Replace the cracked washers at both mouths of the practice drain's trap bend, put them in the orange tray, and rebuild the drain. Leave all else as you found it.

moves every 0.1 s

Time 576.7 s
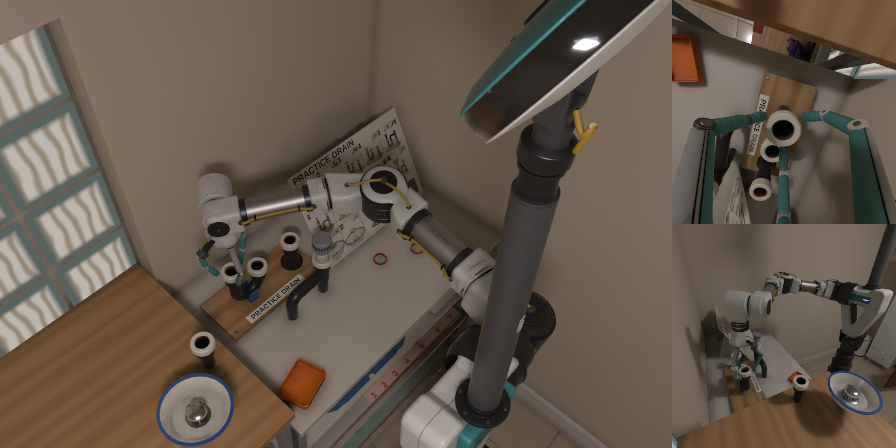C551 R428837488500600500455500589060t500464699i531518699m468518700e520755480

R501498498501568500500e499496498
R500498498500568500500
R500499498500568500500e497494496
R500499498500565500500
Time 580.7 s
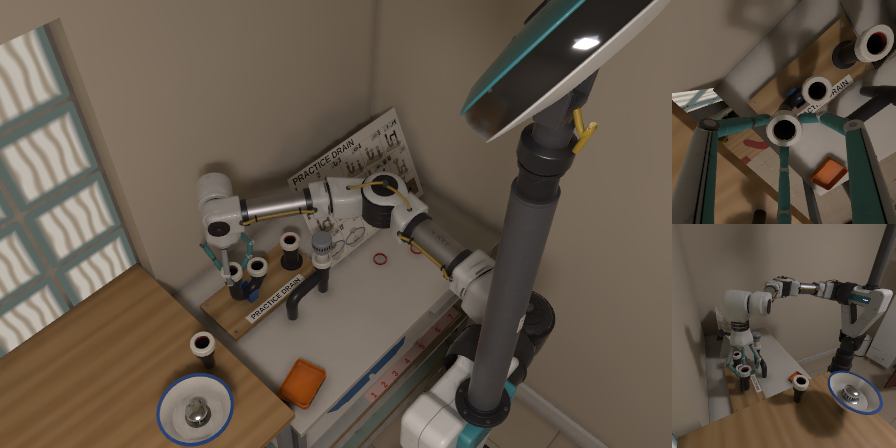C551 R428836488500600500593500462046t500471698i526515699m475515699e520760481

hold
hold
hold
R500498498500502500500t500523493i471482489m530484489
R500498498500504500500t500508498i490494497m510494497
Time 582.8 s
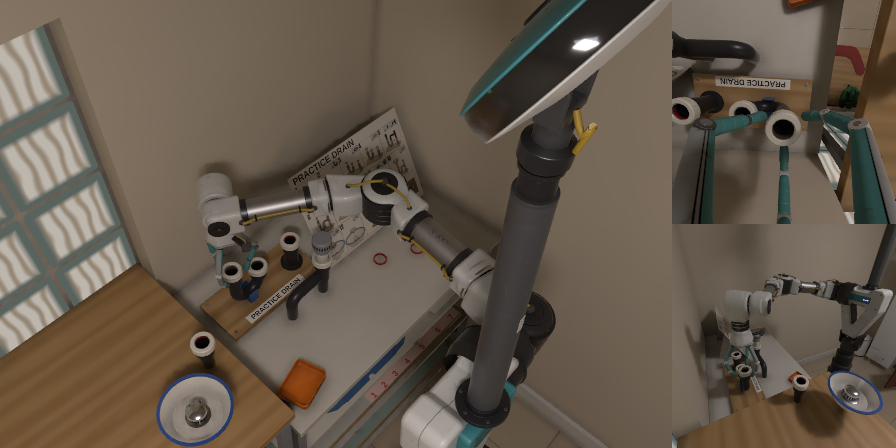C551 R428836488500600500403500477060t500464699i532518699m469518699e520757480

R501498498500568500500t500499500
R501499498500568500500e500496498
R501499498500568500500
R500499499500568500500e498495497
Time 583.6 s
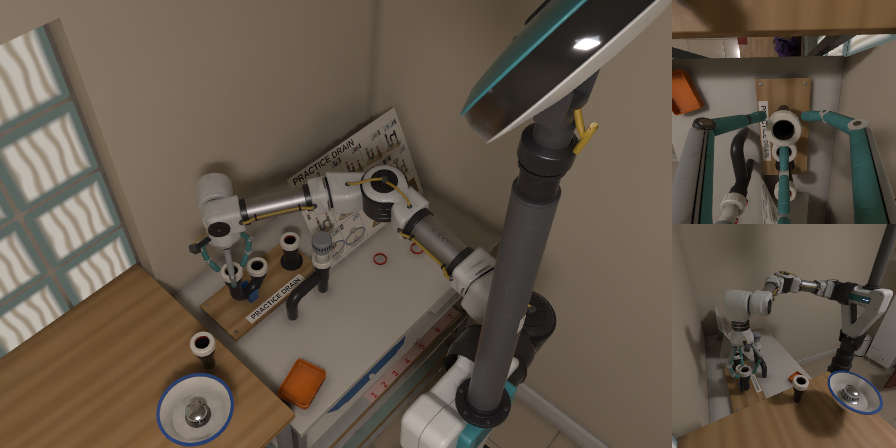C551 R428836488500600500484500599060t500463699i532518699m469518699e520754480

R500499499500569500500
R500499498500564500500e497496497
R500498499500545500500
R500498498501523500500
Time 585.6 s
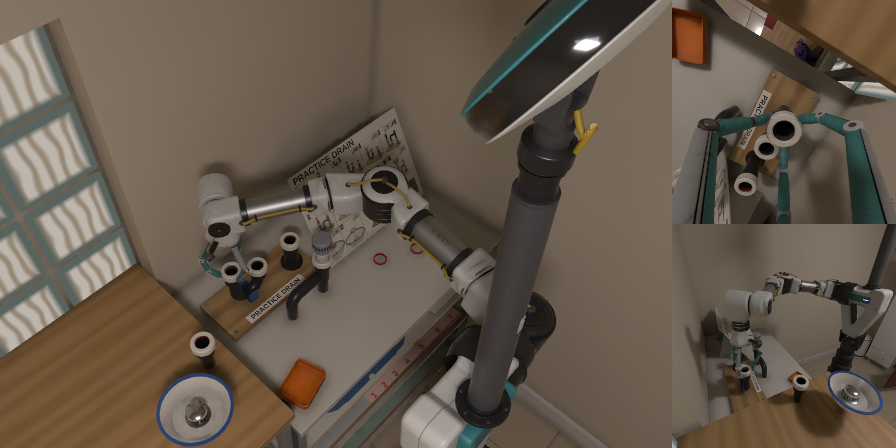C551 R428836488500600500424500564046t500471698i525515699m473515699e520756480

R500498499500432500500
R500498499500432500500
R499498499500431500500
R499498499500431500500e496503498
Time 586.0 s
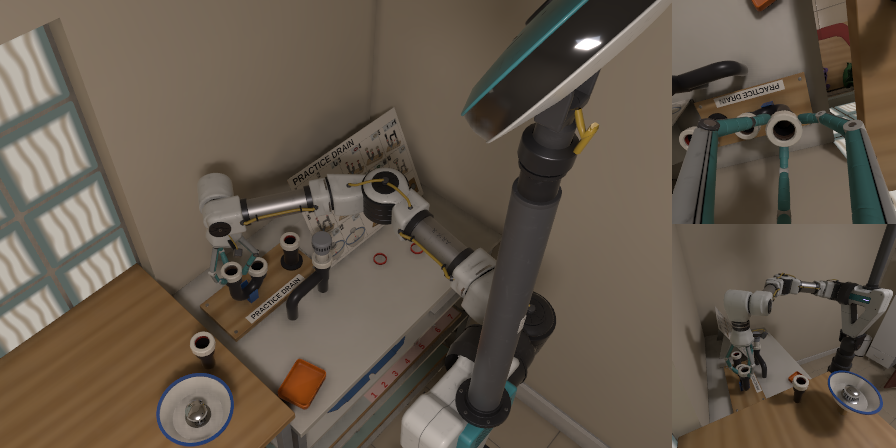C551 R428836488500600500401500488046t500471698i525515699m474515699e520757481

R499498499500432500500
R499498498501432500500t500532489i461477483m541477482
R499498498501432500500
R499498498500432500500e496503498
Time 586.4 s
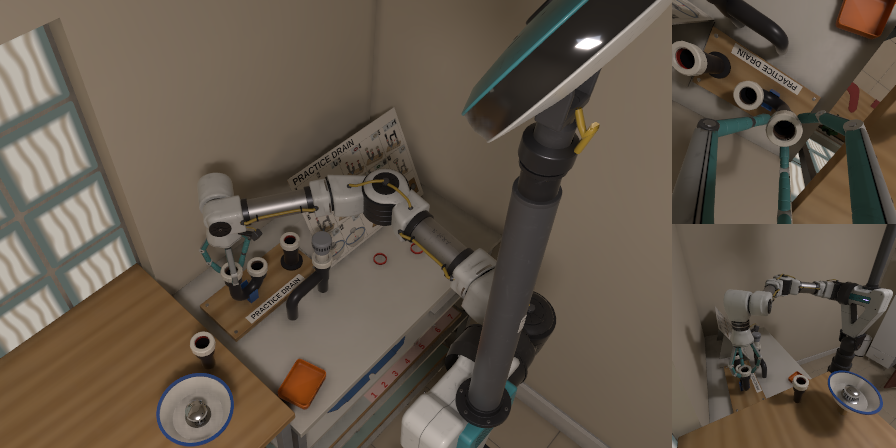C551 R428836488500600500441500419046t500471698i526515699m474516699e520758481

R499498498500432500500i459477482m541476481
R499498498500432500500
R499498498501431500500e498503499
R499498498501431500500t500533489i458476482m542475481
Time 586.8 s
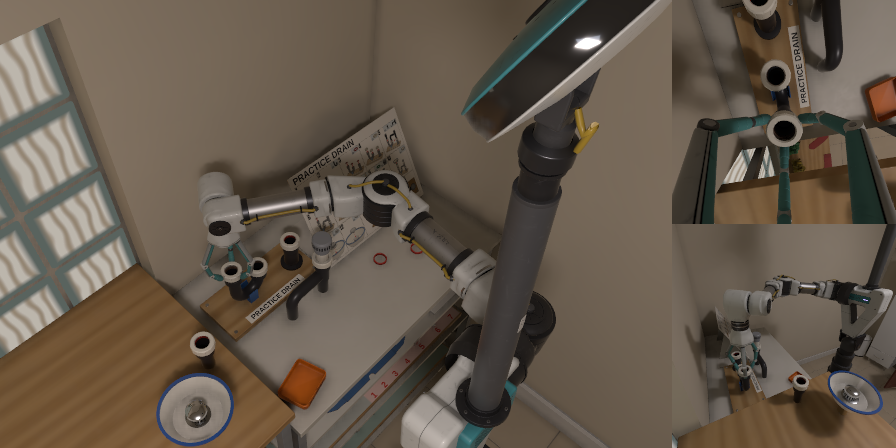C551 R428836488500600499520500402046t500471698i525515699m474516699e520759481

R499498497501432500500
R500498497500432500500e498503499
R500498498500436500500
R500496498500454500500
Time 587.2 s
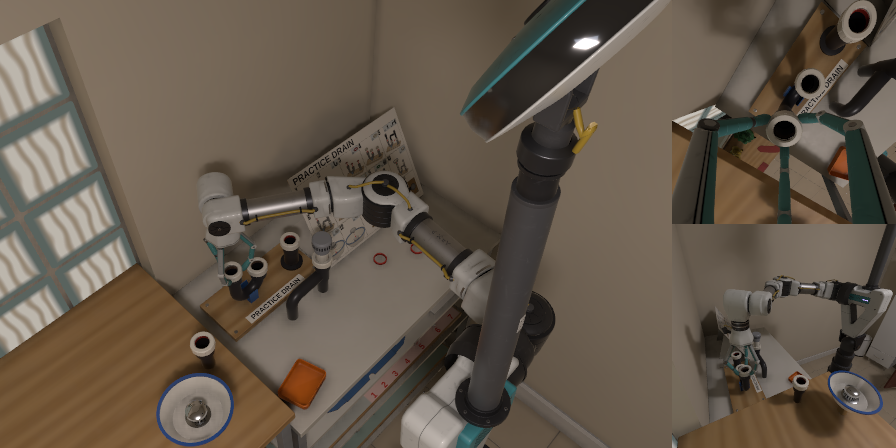C551 R428836488500600500585500447046t500471698i526515699m474516699e520760481

R500495498t500531490i459477482m541474482
hold
hold
hold
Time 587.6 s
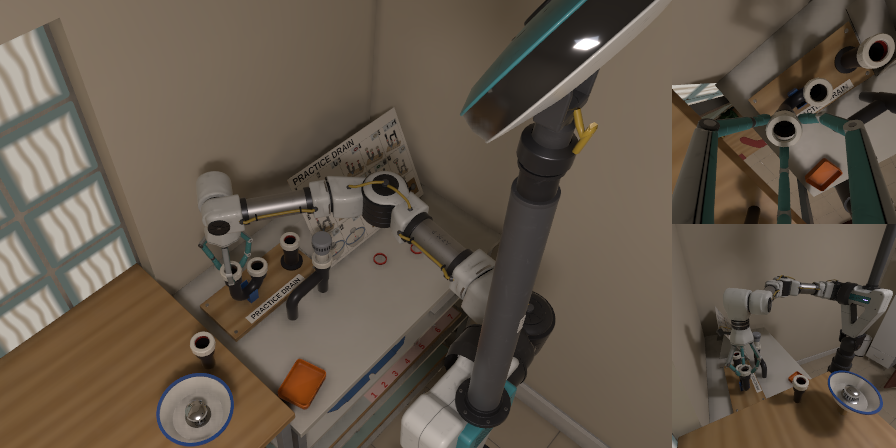C551 R428835488500600500594500466046t500471698i525515699m474516699e520760481

hold
R501487498500505500500m540475482
R502476496500510500500
R505472491500515500500e503484501
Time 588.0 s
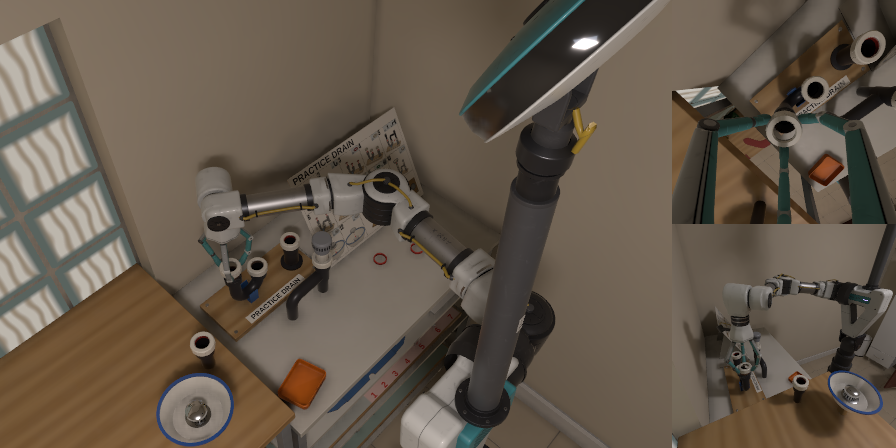C551 R428830487500600500591500459046t500471698i525515699m474516699e520758481

R508477485500519500500
R512488479501522500500m541475481
R515500473500523500500
R517508470500523500500
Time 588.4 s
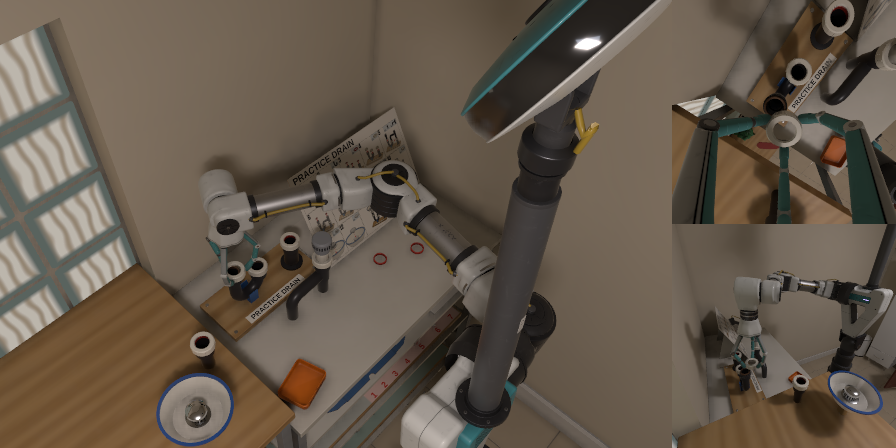C551 R432827480500600500577501437046t500471698i525515699m474516699e524754483

R517513468499523500500
R518516468500523499500e512505508
R517518469500523499500e509505506
R515521472500523500500e506507505
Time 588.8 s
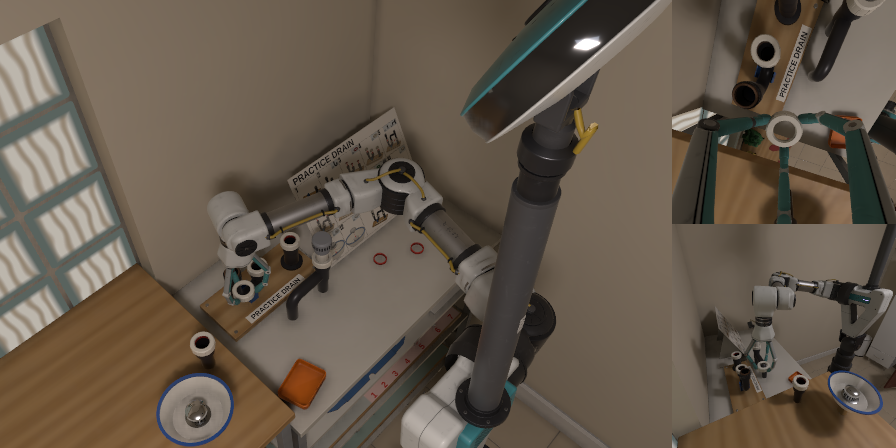C551 R438833470500600501557501418046t500471698i525515699m474516699e529756487

R513523475499523500500e507510505
R512528479499523500500
R510531483499523500500
R507535486500523500500
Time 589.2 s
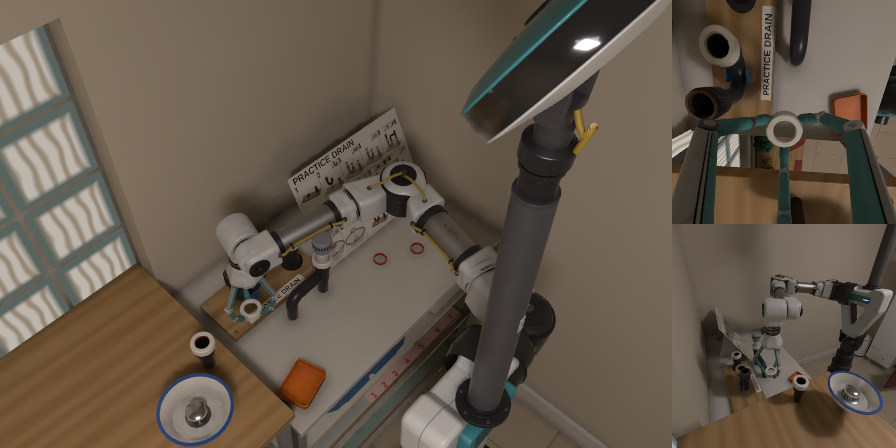C551 R442843463500600500532500405046t500471698i525515699m474516699e530760488

R505538489500523500500
R503542493500523500500
R502545496500523500500e497523498
R500546498500523500500
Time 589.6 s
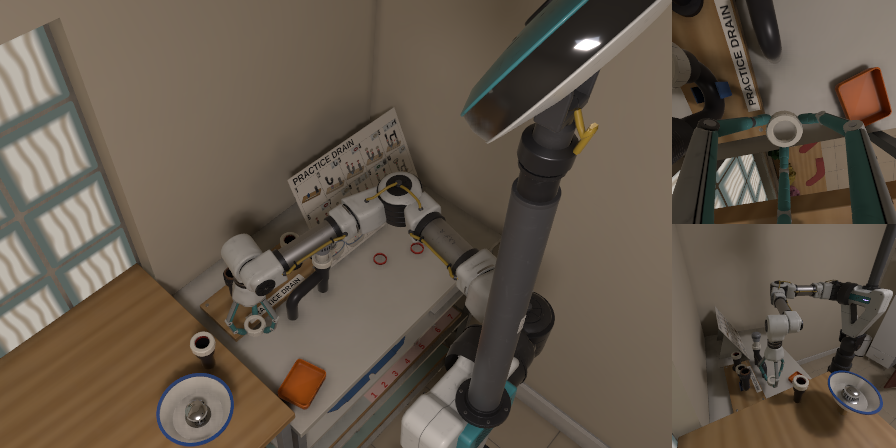C551 R443858461500600500504500400046t500471698i525515699m474516699e530767488

R500546499500523500500
R500543499500521500500
R500538499500518501500
R501528499501512501500
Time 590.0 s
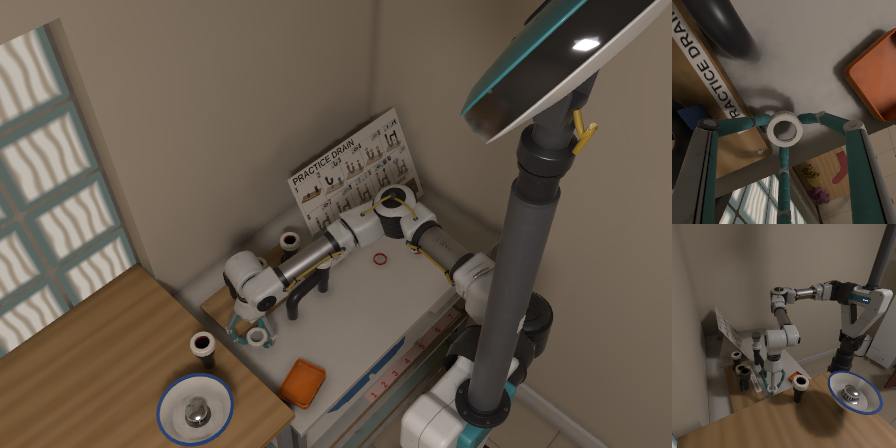C551 R443873461500600500480500402046t500471698i525515699m474516699e529776486

R501519499
R500509499
hold
R500501499500500500500
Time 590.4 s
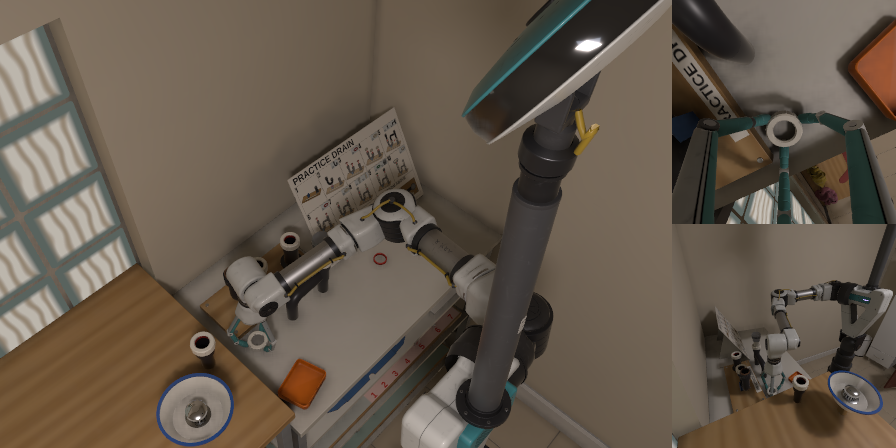C551 R443877461500600500476500403046t500471698i525515699m474516699e529779486

Ri458477481m542474481
hold
Rt500524493i467482487m532480487
Rt500508498i489494497m511493497
R500500499t500499500i501500500m499500500
Rt500499500i501501500m499501500
R501497498t500499500i502501500m499501500
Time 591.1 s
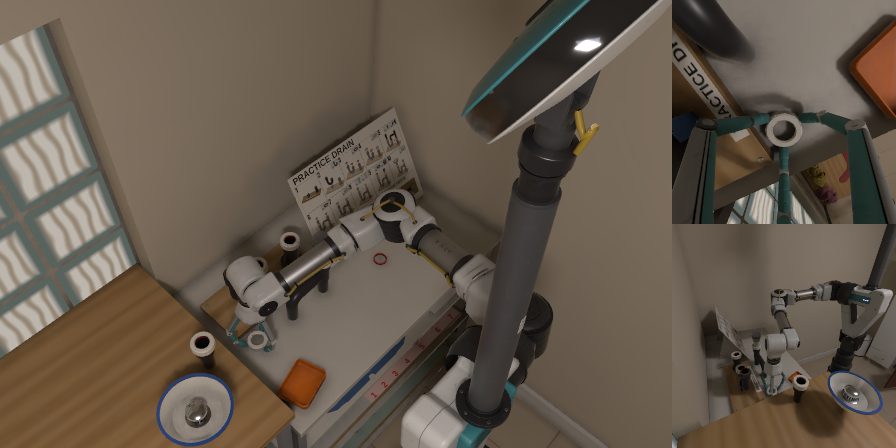C551 R443877461499600500476500403051t500468698i527516698m472516699e529779486

R501488498500503499500t500499500m499501500
R501476498500507499500t500497500i503502500m497502500e500485502
R500459499500511500500t500497500
R500446498500514500500i503502500
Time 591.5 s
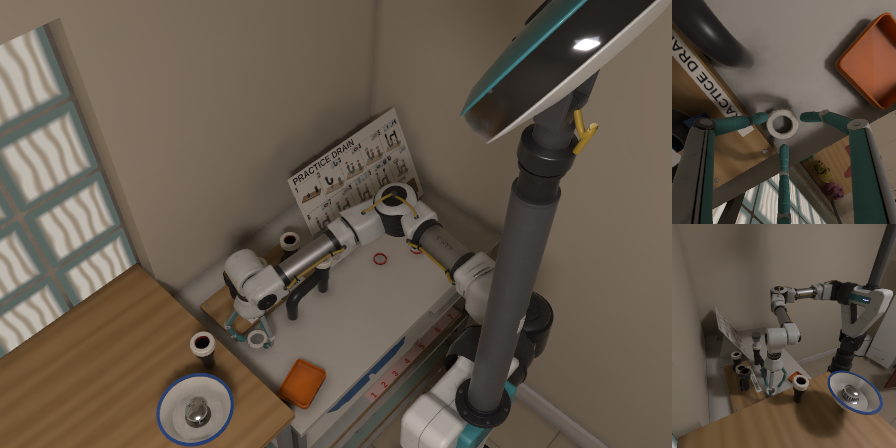C551 R443868461500600500468500405057t500465698i530518698m469518699e529775487

R500437498500516500500t500498501i502501501
R500433499500518500500t500498501m499500501e504466504
R500432499500518500500i501500501e502464502
R500433501500519500500
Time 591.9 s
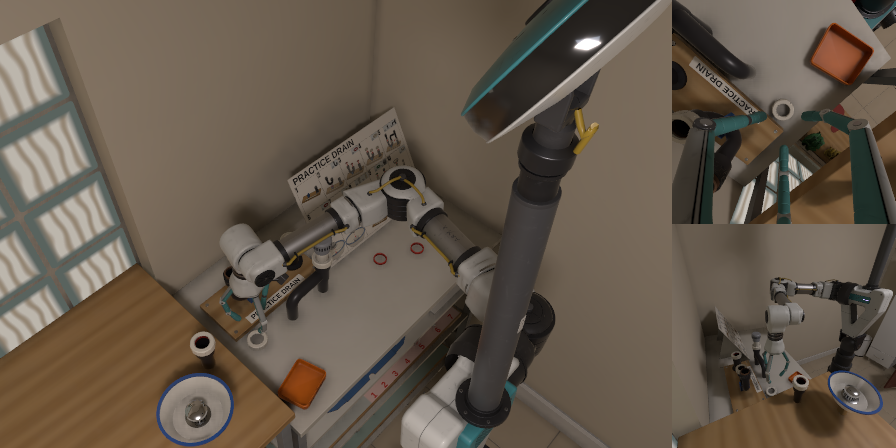C551 R443845461499600500448500414061t500463699i532519700m468519700e531763488

R500440508500520499500
R500448517500521499500t500499500
R500463530500522499500
R499477541500523500500
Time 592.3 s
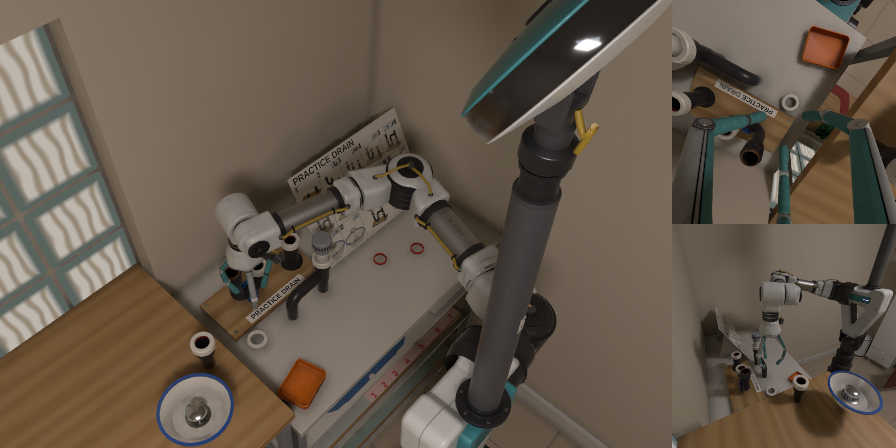C551 R443828469500600500428500430061t500463699i532518700m468518700e533754489

R499493551500523500500e508497504
R498503557500523500500
R498509561501523500500
R498513560501522500500
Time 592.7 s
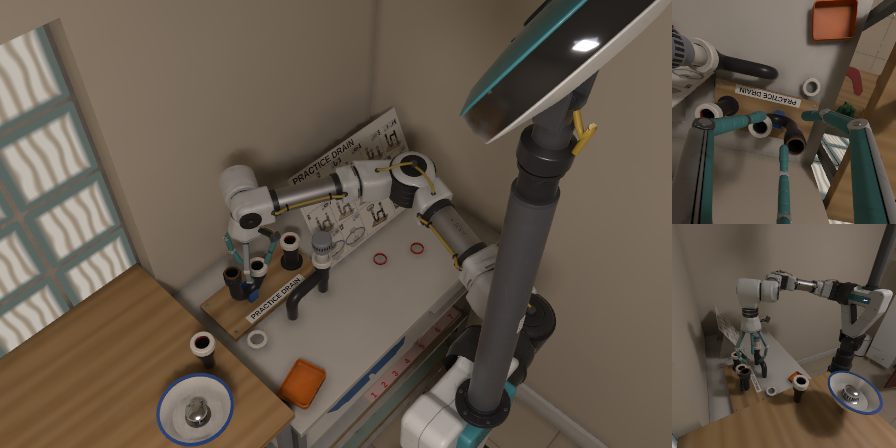C551 R442829489500600499412500453061t500463699i532518700m468518700e535754490

R499520551501521500500
R499526538501519500500
R499527521501515500500
R500522509501511501500e497511500
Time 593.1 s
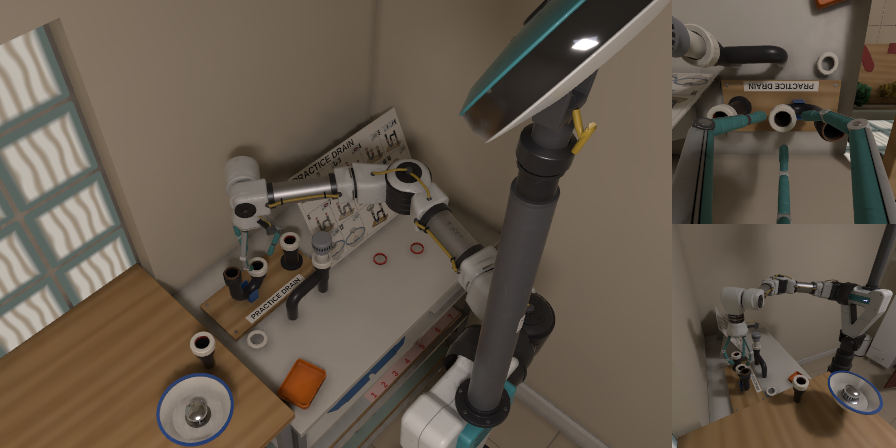C551 R442838502500600500404500474061t500463699i532518700m468518700e533759490

R500513502e499506500
hold
hold
hold
hold
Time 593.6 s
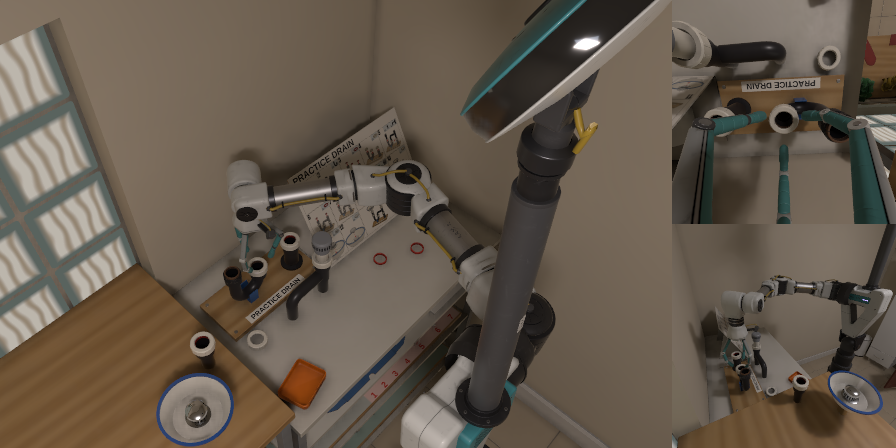C551 R442841503500600500403500477061t500463699i532518700m468518700e533761490

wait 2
R500510498
R500520498
R501526498500500499500
R500522499
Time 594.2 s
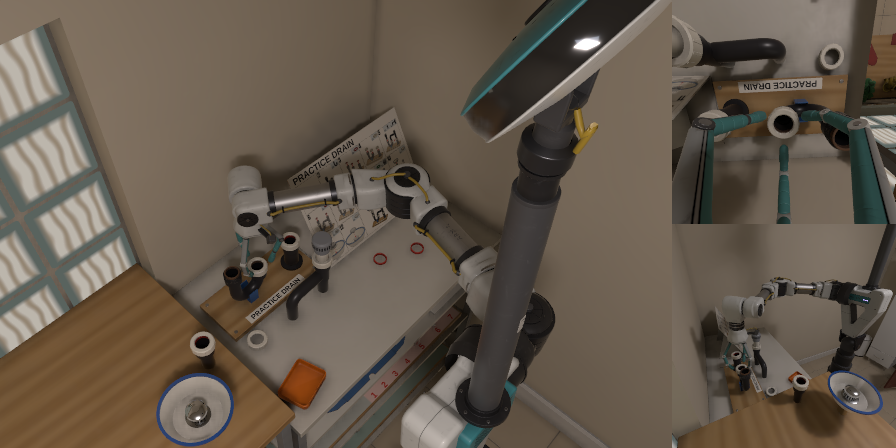C551 R442846502500600500403500477061t500463699i532518700m468518700e533764490

R500514498
hold
hold
R501499499
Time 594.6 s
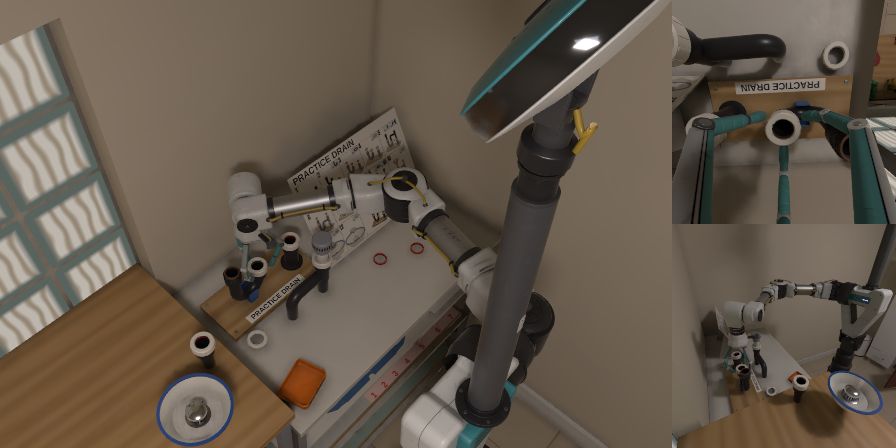C551 R442850502500600500403500477061t500463699i532518700m468518700e532766489

hold
hold
hold
Rt500505500i495497500m505497500
hold
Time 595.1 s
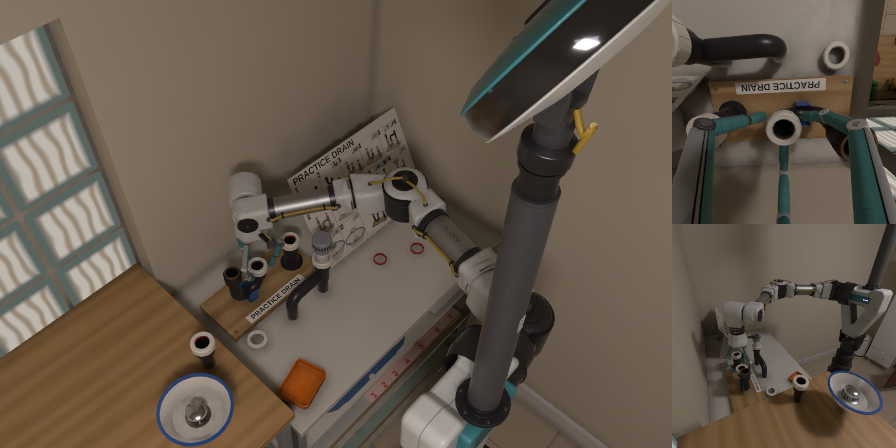C551 R442850502500600500403500477056t500465699i530517700m470517700e533766489

Ri495497500m505497500
Rt500504500i496498500m504498500
Rt500501500i498499499m502499499
Rt500513497i482490495m518490495
Rt500527492i466480487m535480487
Rt500536487i455474479m545474479
R500498498500489500500t500534488i457476480m544475480
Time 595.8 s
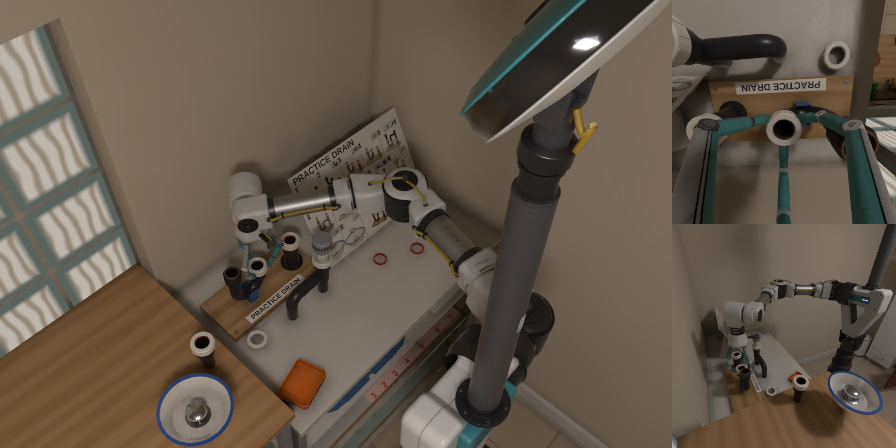C551 R442850502500600500403500476046t500471698i526515699m474515699e533766489

R500498498500468500500t500531490i458477482m542476482e499499499
R500498498500450500500t500530490i460476482m542478482
R499498499500440500500i464473483m545482482
R499498500500436500500i467472484m546485482e497501498
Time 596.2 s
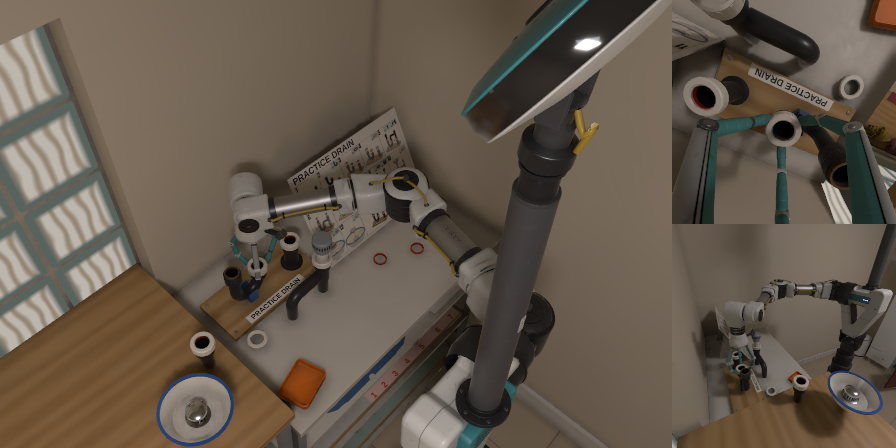C551 R442850502500600500431500428046t500471698i524516699m472513699e533766490

R499498499500435500500t500529491i467473484m545485483
R499498498500447500500i463476484m542480483
R500498498500468500500t500530491i459478483m540478483
Rt500530490i458478482m540477483
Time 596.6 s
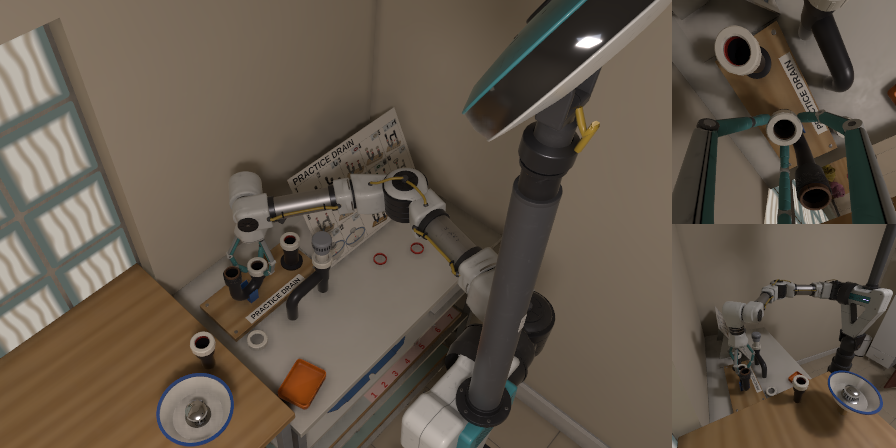C551 R442850502500600500480500402046t500471698i526514699m475516699e533766489

hold
R500498498501499500500
hold
hold
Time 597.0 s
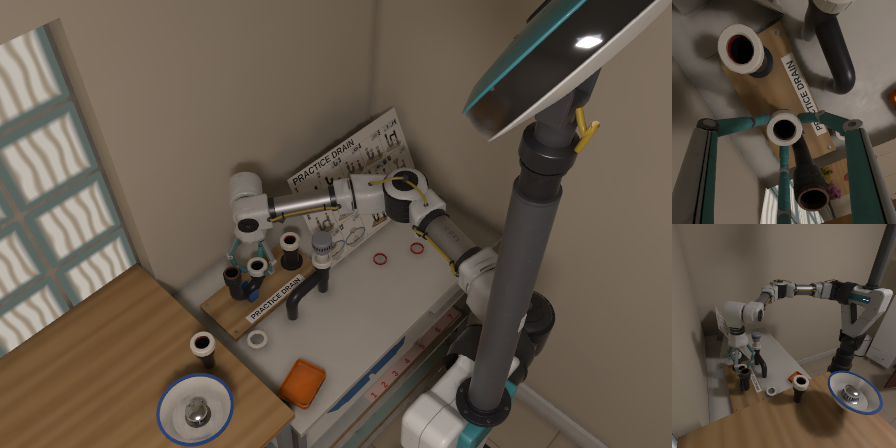C551 R442850502500600500482500402047t500470698i526514699m474515699e533766489

Rt500516496i478488493m522488493
R500497498t500499500i500500501m500500501
Ri501500500m499500500
R500495498t500499500i501501500m499501500
R500488498t500499499i501501499m499501499
R500480498t500498500i501501500m498501500
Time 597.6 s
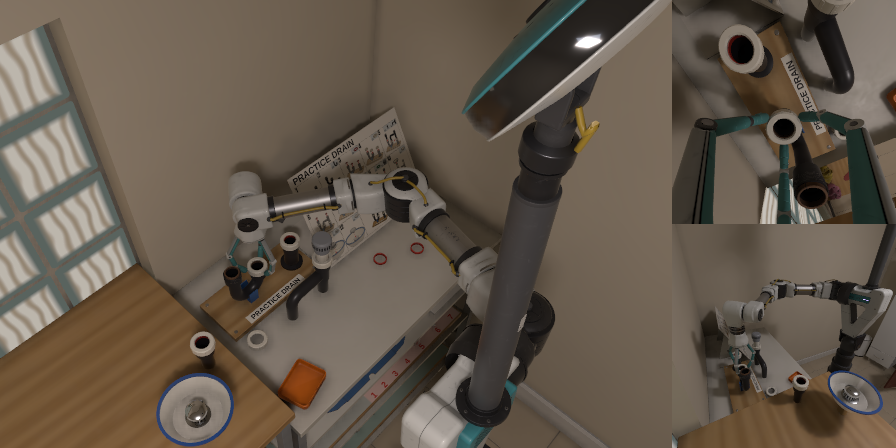C551 R442849502500600500482500402052t500467698i529515699m472516699e533766489

R500475499t500498500i502501500m497502500
R501477499i503502500m497502500
R501484499t500498501e500492500
Re499495500
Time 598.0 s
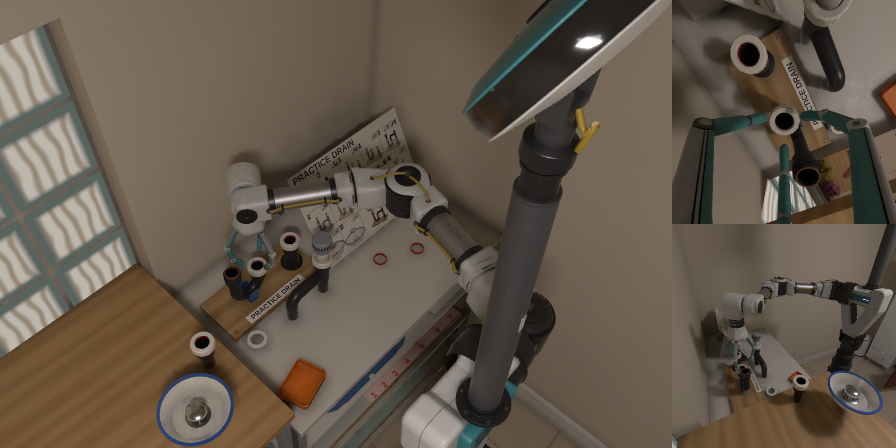C551 R442842502500600500482500402058t500465698i532517699m469518699e533762490

Ri500501500m499500500
Rt500499500
hold
Rt500502500i498499500m502499500
R500498498t500508500i493496500m507496500
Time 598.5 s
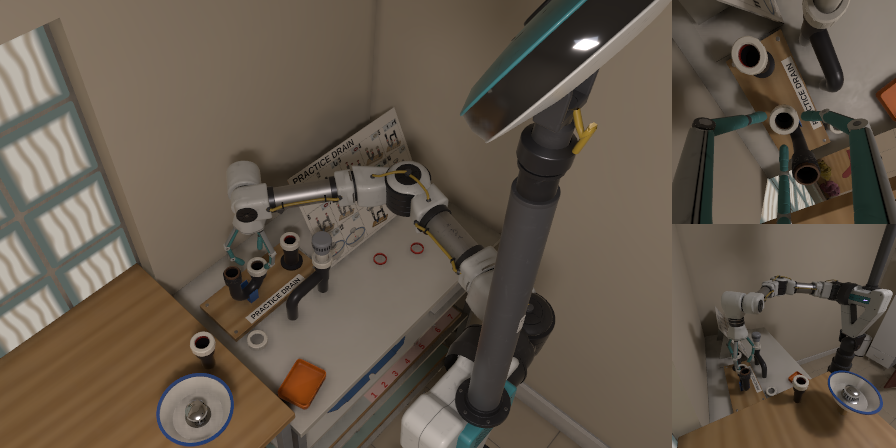C551 R442841502500600500482500402060t500464699i531518699m469518699e533761490

Rt500511500i490494500m510494500
Rt500511500i490494500m510494500
R500499498500504500500t500501500i499499500m501499500
R500499499500522500500t500510497i486492496m513492496
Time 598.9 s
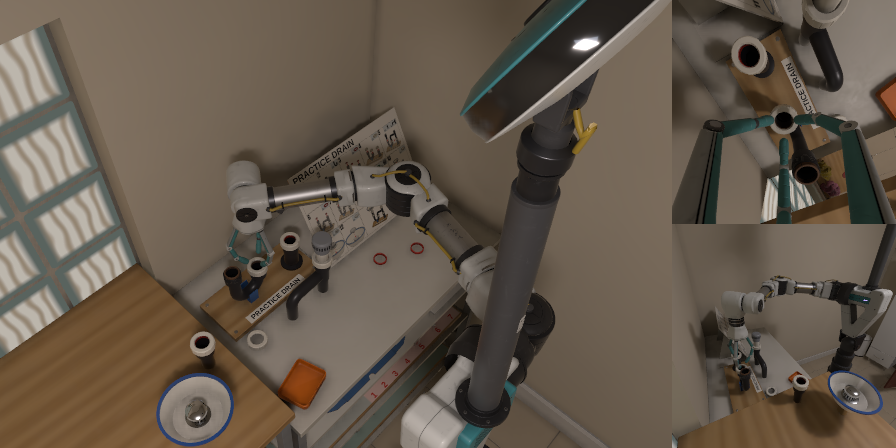C551 R442841502500600500481500402036t500476699i521512699m479512699e533761490

R500499499500543500500t500501500i498499500m501499500e498499498
R500499499500558500500t500502501i497499501m502499501
R500498498500564500500t500498501i500501501m500501501
R500499498500566500500t500516495i479488492m521488492e499500499
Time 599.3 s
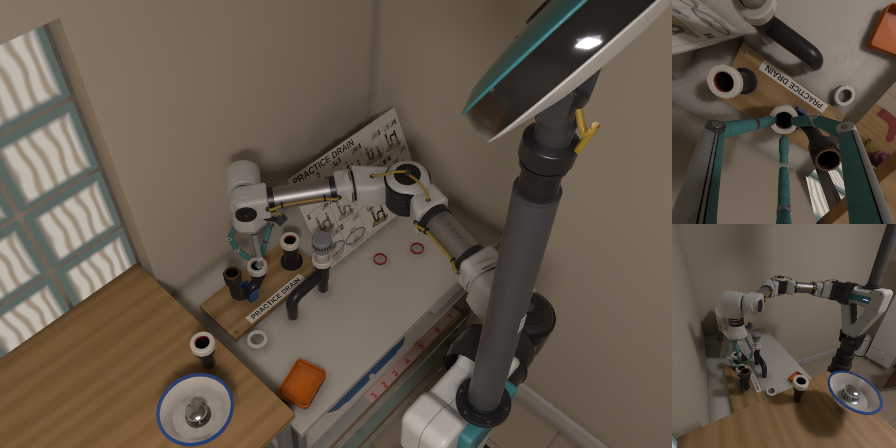C551 R442841502500600500429500430028t500478699i517510699m482510699e533761489

R500499499500566500500t500501500i501500500m501500500
R500499499500566500500t500505500i495497499m506497499
R500498498500566500500t500493503i512507504m489507504e500499499
R501499498501566500500i506504502
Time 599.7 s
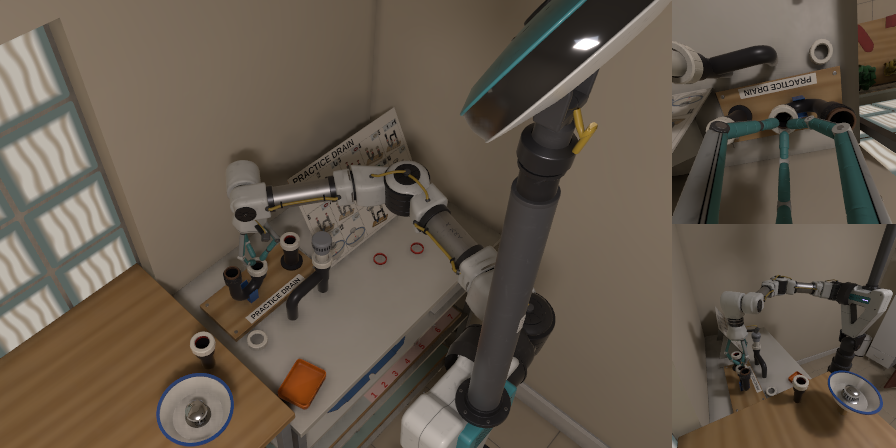C551 R442841502500600499400500502013t500484698i510506697m490506697e533760490

R501498499501566500500m493504502e499496499
R501499499501566500500
R500499499500567501500
R500499498500567501500e499499500
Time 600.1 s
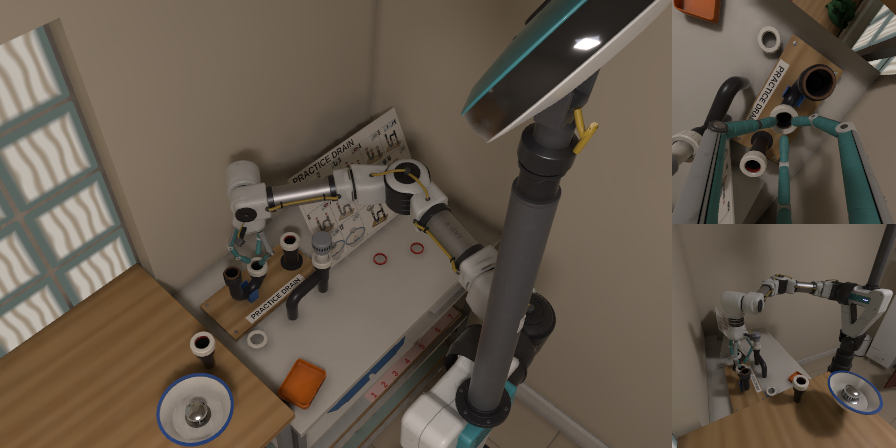C551 R442841502500600500432500573026t500481699i517510699m483510699e533759489

R500499498500566500500
R500498498500566500500e498496498
R500498498500566500500
R501498499501566500500
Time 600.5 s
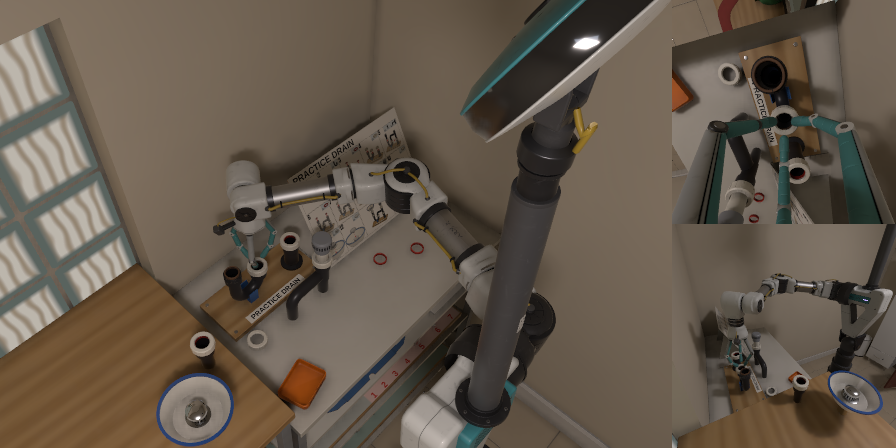C551 R442841502500600500505500600026t500481699i517510699m483510699e533758489

R501499499500566500500e498497499
R500499499500566500500
R500499499501563500500
R500505498501544500500
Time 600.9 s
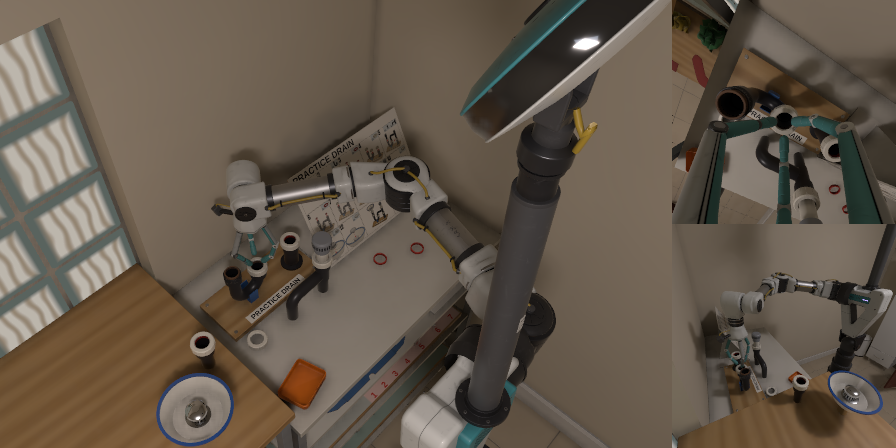C551 R442841502500600500575500567026t500481699i517510699m483510699e533757489

R500512498501523500500
R500516498
R501516499
R500510499
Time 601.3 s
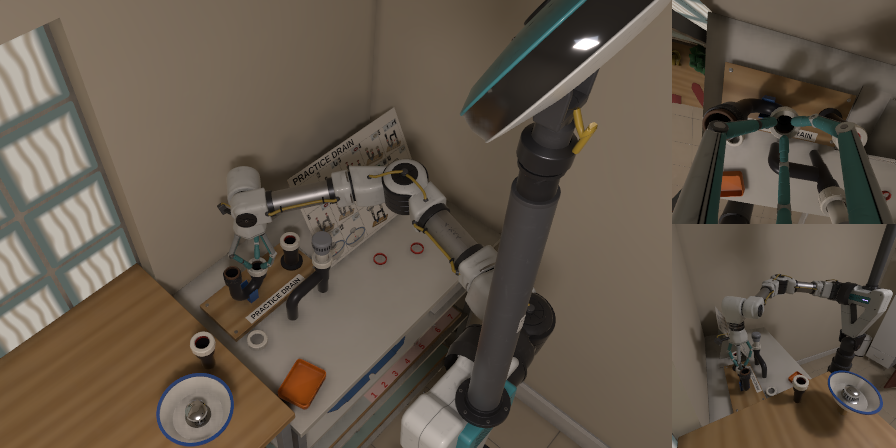C551 R442846502501600500586499550026t500481699i517510699m483510699e532759489

R500505499500496501500
R500505499500476500500t500499501e499503499
R500505499499454500500i501500501m500500501e498502499
R501505499500438499500i502499501
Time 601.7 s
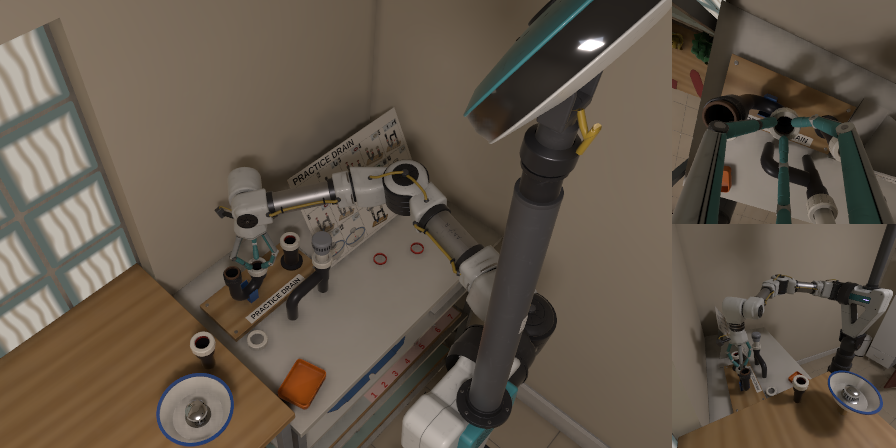C551 R442846502500600500572500569026t500481699i516511699m482510699e532759489

R501505499500432499500t500498501
R501505499500431499500i503499501
R500505499500430500500i503499501e500508501
R500505499500430500500t500498501i504499501m502501501e499504500
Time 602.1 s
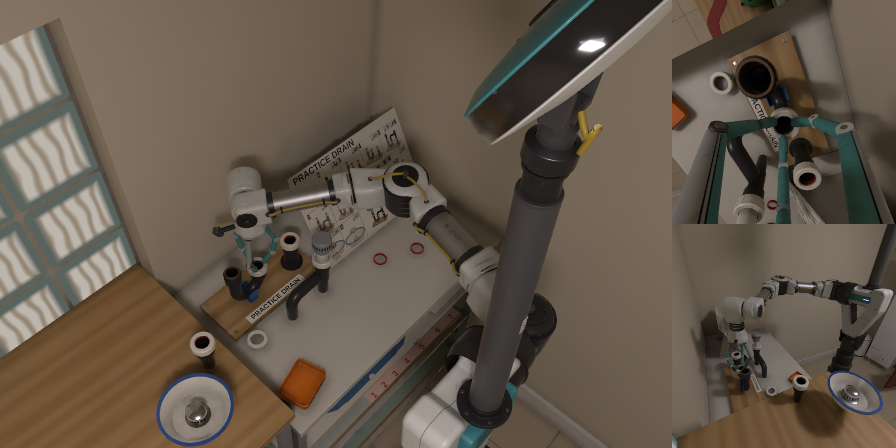C551 R442846502500600500500500600026t500481699i516510699m482509699e532761489

R500505499500430500500
R500505499500430500500t500498501
R500506498500430500500i503501501
R500506498500429500500m503503501e500507501
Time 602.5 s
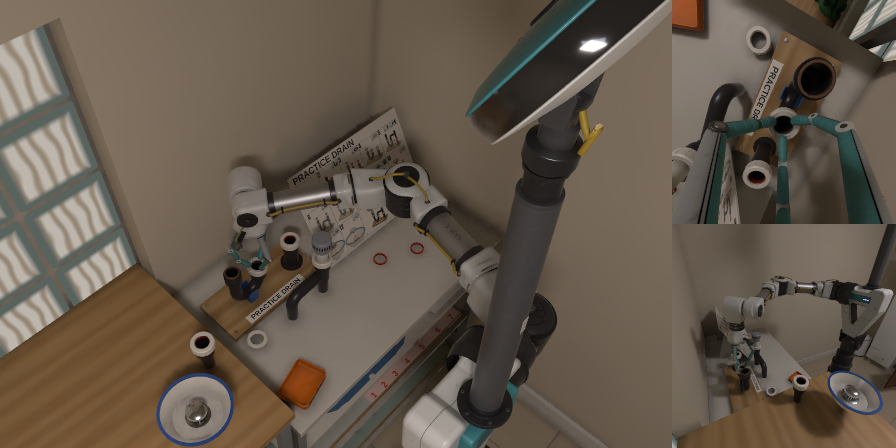C551 R442846502500600500426500567027t500480700i518508699m482508700e532762489

R500506498500429499500e499503499
R500506498500430499500i502502501
R500506498500430499500t500499500m502503500
R501506499500430500500i502503501m501503500e500506501
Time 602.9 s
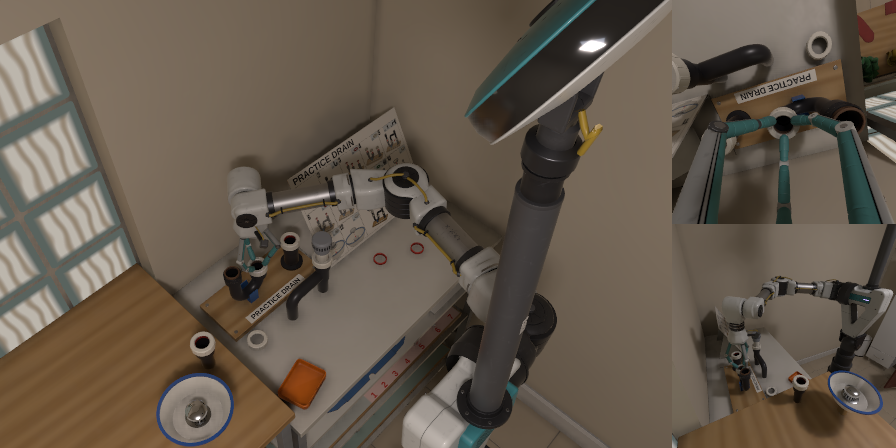C551 R442846502500600500400500490026t500479700i518508699m484510700e532762489

R501506499499429500500e501505501
R501506499500430500500m500503501e501505501
R500506499500430500500i502503501m499502501e499505500
R500505498500430499500t500500501m498502501
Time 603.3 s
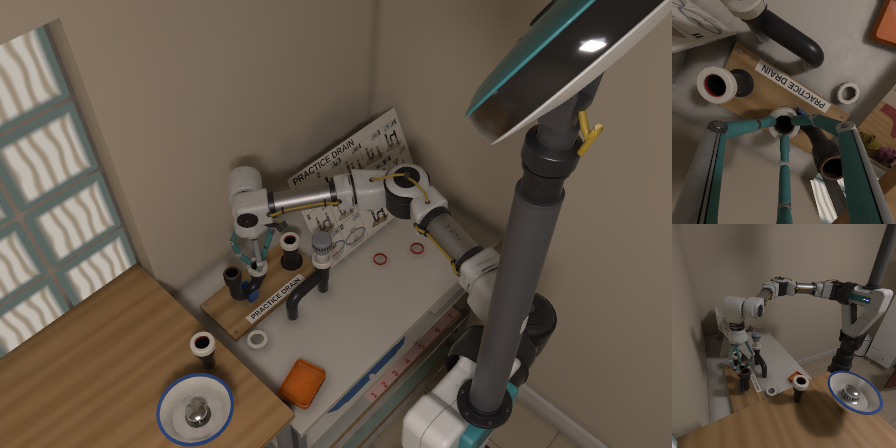C551 R442846502500600500440500420026t500480699i518509699m485510699e533763489

R500506498500429499500i501503501
R500506498500429500500m497502501
R500506498500430500500e500505501
R500506498500430500500m496502501e501503501
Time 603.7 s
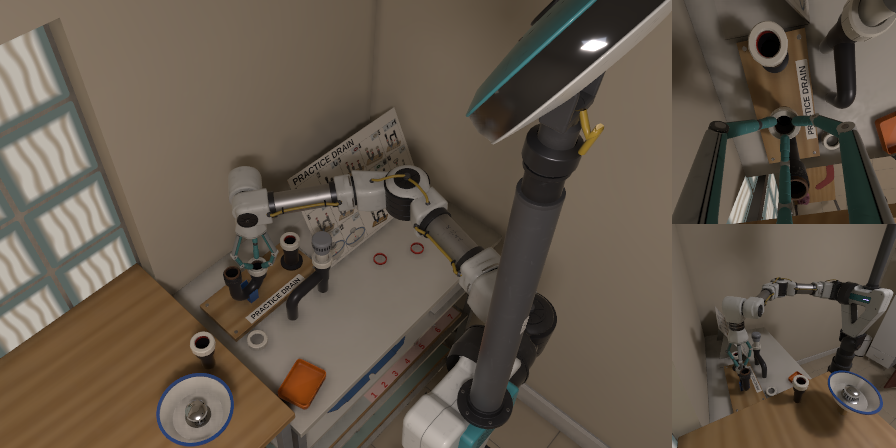C551 R442846503500600500520500402026t500481700i518511699m485511699e533764489

R500506498500430499500t500499500e500503500
R500506498500429499500m496501501e499505499
R500505497500433499500i501501501m496501501e499505499
R500500497500453500500i501500502m496501502
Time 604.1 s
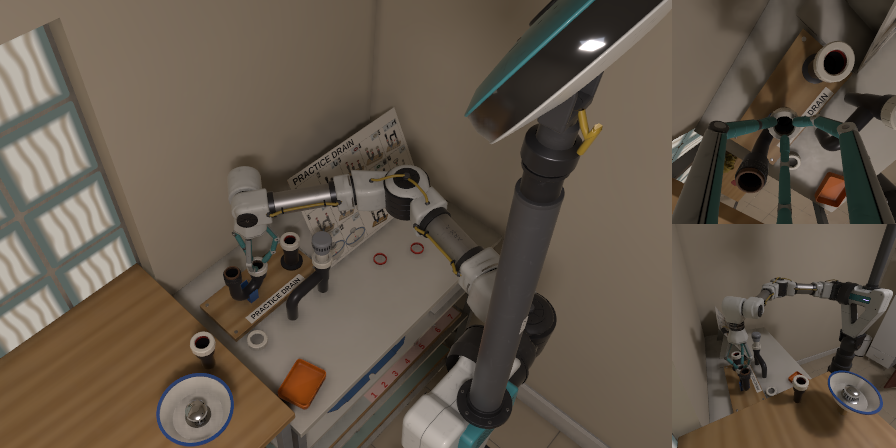C551 R442846503500600501585500448026t500481699i517512699m484511699e532764489

R500495497499475500500t500498501m495501502
R500495498i501499502
R500495499500497500500t500500499i501498501
Rt500501499i500498499m502499499
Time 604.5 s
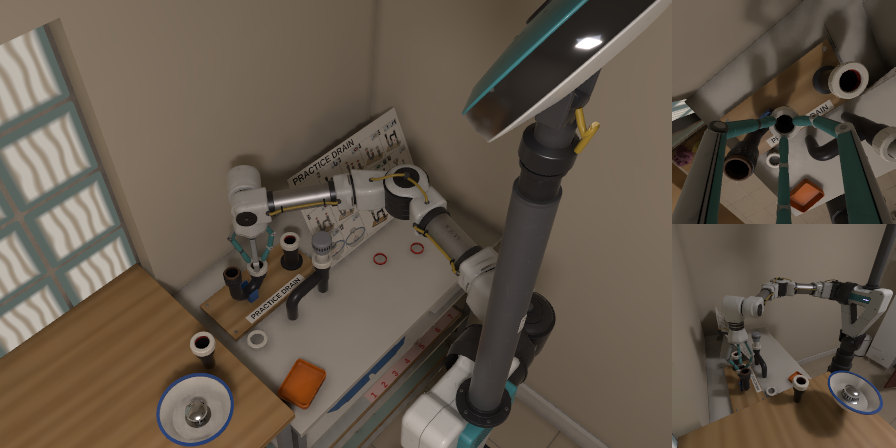C551 R442845502500600500595500468031t500479700i518511701m480511701e533763489

R501497498i499499499
Ri499499499m503499499
hold
hold
hold
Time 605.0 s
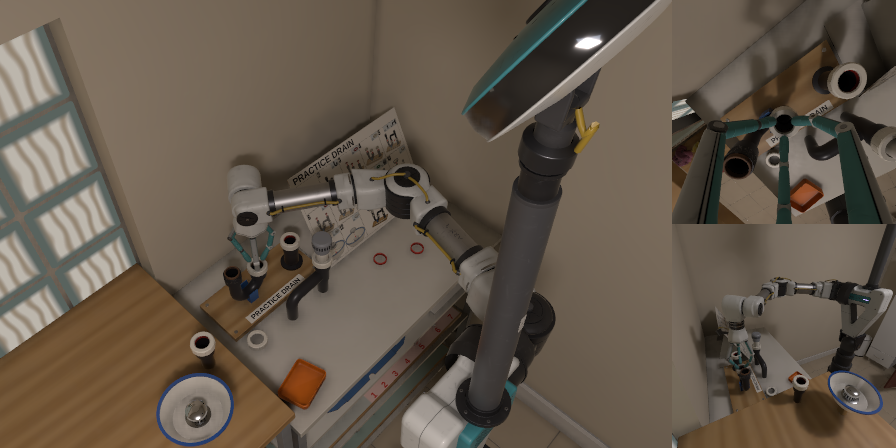C551 R442844502500600500595500468027t500480699i517510700m482510700e533763490

R500498499500504500500
R500498499500523500500
R500498499500545500500e498500499
R500499498500561500500
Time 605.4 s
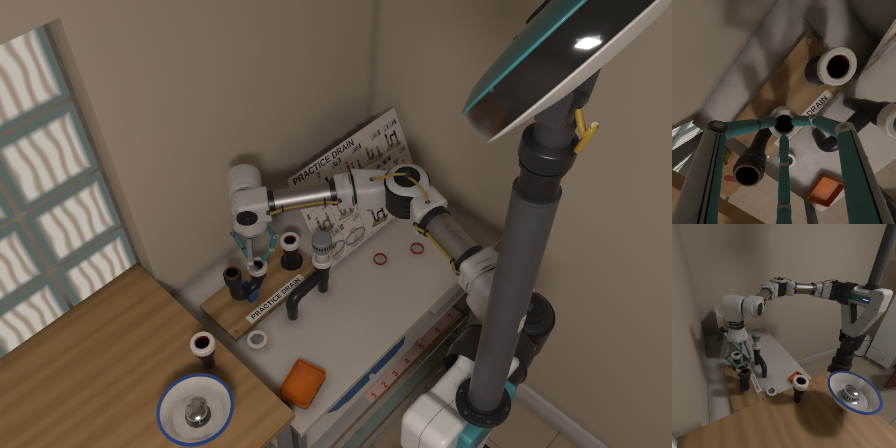C551 R442844502500600500579500439027t500480699i517510700m483510700e533763490

R500499498500567500500e498498499
R500499498500569500500
R500499499500569500500
R501499498500569500500e498499499
